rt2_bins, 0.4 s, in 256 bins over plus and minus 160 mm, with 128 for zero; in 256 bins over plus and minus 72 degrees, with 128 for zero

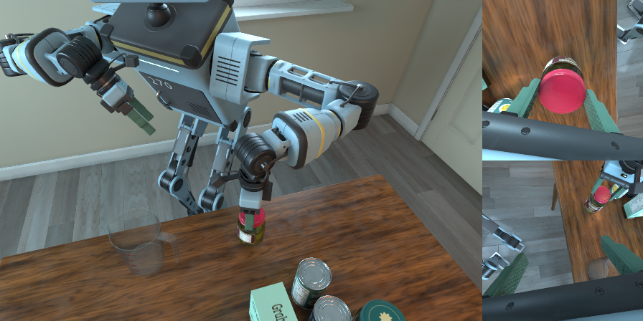R 370 135 296, -21 57 -79, 66 68 32, 110. L 383 445 127, 0 0 -100, -94 -34 0, 65. Camera 825 647 777, -64 -34 -69, -48 88 1

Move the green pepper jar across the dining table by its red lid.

0 131 150 89 143 142 109 0 144 69 124 128 129 103 126
